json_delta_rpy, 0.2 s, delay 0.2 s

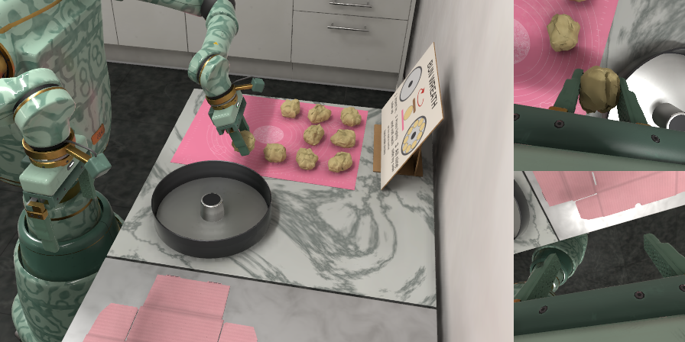R 342 -418 308, 0 0 -100, 0 -100 0, 110. L 474 101 91, 38 4 -93, 10 -100 0, 42. Base. Camera 794 -999 964, -20 74 -64, 97 26 0

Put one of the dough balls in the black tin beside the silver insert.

{"left": {"position": {"x": 16.7, "y": -44.4, "z": 1.0}, "rotation": {"roll": 0.2, "pitch": -0.4, "yaw": 0.1}}}
